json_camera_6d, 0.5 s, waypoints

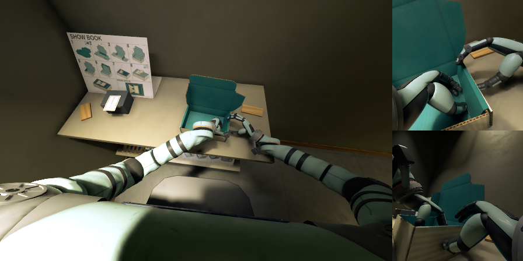R 163 -28 636, -86 -5 51, -9 -96 -26, 52, tips 11 6 104, 18 70 105, 3 70 105. L 124 -2 663, 46 45 77, -8 88 -47, 22, tips 9 -23 104, 17 -58 105, 3 -57 105. Base. Head 6 56. Camera 603, -1 -48 -88
{"right": {"position": [0.163, -0.028, 0.636], "rotation": [-0.507, 0.271, -0.818, -0.095, -0.961, -0.260], "gripper": 0.052, "thumb": [0.011, 0.006, 0.104], "index": [0.018, 0.070, 0.105], "middle": [0.003, 0.070, 0.105]}, "left": {"position": [0.124, -0.002, 0.663], "rotation": [0.885, -0.156, -0.438, -0.078, 0.878, -0.472], "gripper": 0.022, "thumb": [0.009, -0.023, 0.104], "index": [0.017, -0.058, 0.105], "middle": [0.003, -0.057, 0.105]}, "base": [0.000, 0.000, 0.000], "head": [0.097, 0.982]}

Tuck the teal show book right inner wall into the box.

{"right": {"position": [0.157, -0.029, 0.638], "rotation": [-0.505, 0.270, -0.820, -0.090, -0.961, -0.261], "gripper": 0.049, "thumb": [0.014, 0.008, 0.105], "index": [0.019, 0.070, 0.105], "middle": [0.003, 0.070, 0.105]}, "left": {"position": [0.144, 0.003, 0.663], "rotation": [0.882, -0.159, -0.442, -0.080, 0.876, -0.475], "gripper": 0.025, "thumb": [0.018, -0.020, 0.105], "index": [0.018, -0.057, 0.106], "middle": [0.004, -0.058, 0.105]}, "base": [0.000, 0.000, 0.000], "head": [0.096, 0.982]}
